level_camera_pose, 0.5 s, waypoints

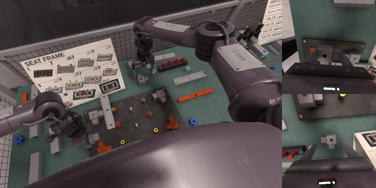R 13 636 511, 0 100 -1, -94 0 -34, 93. L -239 631 137, 0 100 0, -34 0 94, 68. Base. Head -20 60. Camera 706, 0 87 50, 100 0 0
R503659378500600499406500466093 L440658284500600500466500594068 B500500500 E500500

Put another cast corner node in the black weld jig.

L453658275500600500466500594059
